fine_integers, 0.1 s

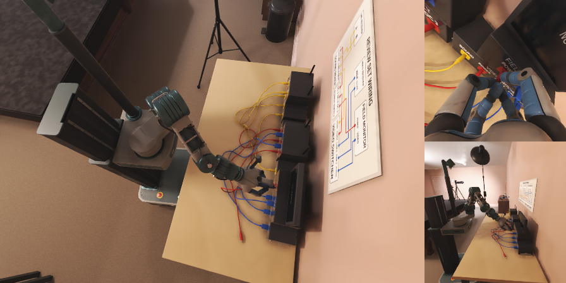R 626 -150 106, 73 -9 -68, -10 -99 3, 1, tips 0 -11 157, 27 0 157, 0 10 156, 9 0 142. Base. Camera 506 -336 1064, -13 36 -92, 99 11 -10
62551,-15006,10636,28214,-1217,12268,102,0,-1050,15718,2688,0,15730,0,952,15644,876,0,14185,0,0,0

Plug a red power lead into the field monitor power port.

63406,-14975,10734,28185,-1209,12310,50,0,-850,15718,2655,0,15719,0,-48,15144,730,0,14317,5,0,1
